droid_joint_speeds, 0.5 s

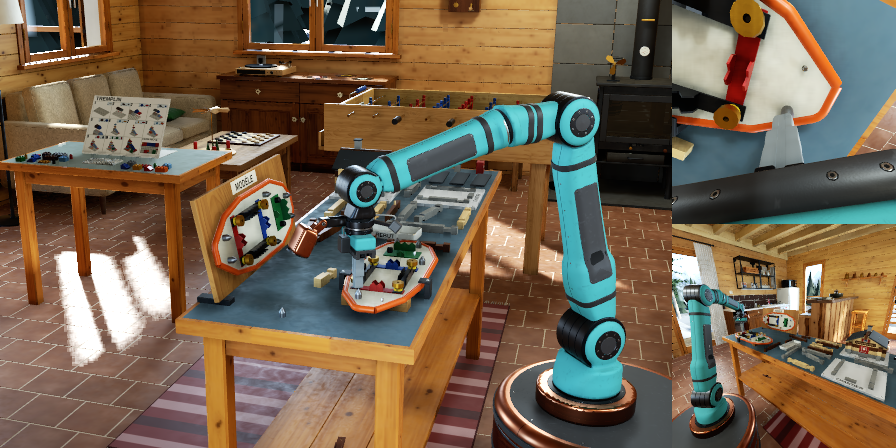R joints -14 8 99 0 72 5, 709 162 75, 0 0 -100, -17 99 0, 0. Base. Camera 965 1904 735, -11 -95 -28, -99 12 0

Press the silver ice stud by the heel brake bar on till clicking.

[0.00, 0.01, 0.04, 0.00, -0.06, 0.00, 1.00, 0.000, 0.000, 0.000]
